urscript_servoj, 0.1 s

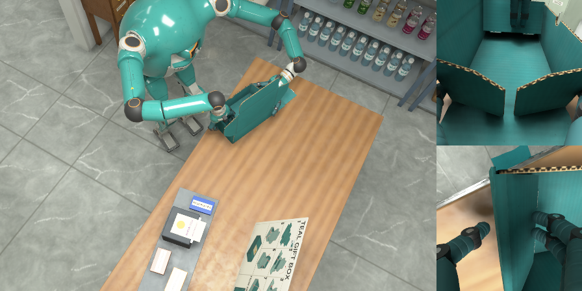R joints 114 60 -72 97 104 -84 -28, 524 -88 44, -1 20 -98, -1 98 20, 51, tips 0 -33 144, 12 35 146, -12 35 146. L joints 63 64 -28 94 130 -62 23, 537 123 34, 2 -93 -36, -100 -3 0, 126, tips 0 89 137, 12 -86 139, -12 -84 141. Torso joints 381. Base. Camera 1151 -694 1572, -32 31 -89, 63 78 4
servoj([1.9957, 1.0400, -1.2506, 1.6893, 1.8212, -1.4578, -0.4803]) # right
rq_move(152) # right
set_thumb([0.000, -0.033, 0.144]) # right
set_index([0.012, 0.035, 0.146]) # right
set_middle([-0.012, 0.035, 0.146]) # right
servoj([1.0971, 1.1184, -0.4868, 1.6319, 2.2762, -1.0848, 0.4021]) # left
rq_move(0) # left
set_thumb([0.000, 0.089, 0.137]) # left
set_index([0.012, -0.086, 0.139]) # left
set_middle([-0.012, -0.084, 0.141]) # left
set_torso([0.381])
set_base([0.000, 0.000, 0.0000])

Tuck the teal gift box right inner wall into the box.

servoj([2.0386, 0.9774, -1.3065, 1.6587, 1.7713, -1.5437, -0.4417]) # right
rq_move(168) # right
set_thumb([0.000, -0.029, 0.144]) # right
set_index([0.012, 0.030, 0.146]) # right
set_middle([-0.012, 0.030, 0.146]) # right
servoj([1.0954, 1.1160, -0.4890, 1.6303, 2.2744, -1.0831, 0.4010]) # left
set_thumb([0.000, 0.087, 0.138]) # left
set_index([0.012, -0.087, 0.139]) # left
set_middle([-0.012, -0.082, 0.142]) # left
set_torso([0.382])
